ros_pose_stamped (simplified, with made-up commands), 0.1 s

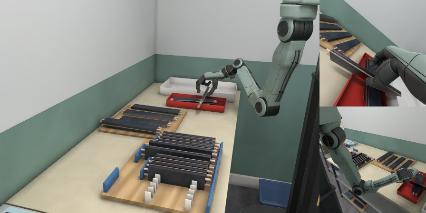R 457 -372 925, 33 -3 -94, 94 -10 33, 41, tips 20 26 148, 31 86 150, 8 86 150, -14 48 80. Base. Camera 416 1432 1443, 16 -93 -33, -98 -18 2
pose: {position: {x: 0.4574, y: -0.3718, z: 0.9254}, orientation: {x: 0.732, y: 0.660, z: 0.116, w: 0.124}}
gripper: {position: 0.0412}
thumb: {thumb_x: 0.0198, thumb_y: 0.0261, thumb_z: 0.1482}
index: {index_x: 0.0308, index_y: 0.0864, index_z: 0.1497}
middle: {middle_x: 0.0082, middle_y: 0.0864, middle_z: 0.1497}
ring: {ring_x: -0.0135, ring_y: 0.0484, ring_z: 0.0796}
base: {forward: 0.0000, left: 0.0000, turn_left: 0.000}

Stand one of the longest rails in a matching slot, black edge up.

pose: {position: {x: 0.4692, y: -0.3741, z: 0.9223}, orientation: {x: 0.742, y: 0.669, z: 0.027, w: 0.032}}
gripper: {position: 0.0414}
thumb: {thumb_x: 0.0198, thumb_y: 0.0251, thumb_z: 0.1482}
index: {index_x: 0.0308, index_y: 0.0866, index_z: 0.1498}
middle: {middle_x: 0.0082, middle_y: 0.0865, middle_z: 0.1497}
ring: {ring_x: -0.0135, ring_y: 0.0484, ring_z: 0.0797}
